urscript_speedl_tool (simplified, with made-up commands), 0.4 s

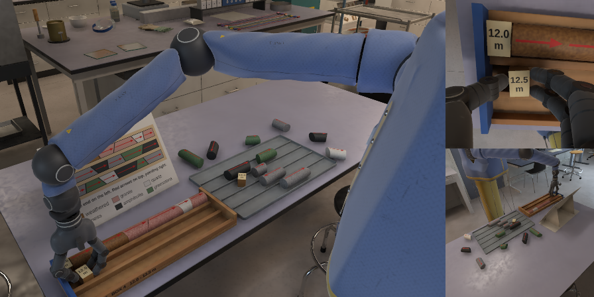R -377 809 718, 0 100 4, 75 -2 66, 31, tips 0 -28 176, 15 24 176, -15 26 178. Base. Camera 857, 0 51 86, 100 0 0

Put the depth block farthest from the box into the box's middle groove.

speedl(in_tool([0.000, 0.028, -0.094, -0.02, -0.01, 0.04]), a=5)
rq_move(198)
set_thumb([0.000, 0.000, 0.000])
set_index([0.000, 0.000, 0.001])
set_middle([0.000, 0.005, 0.001])
set_base([0.000, 0.000, 0.000])
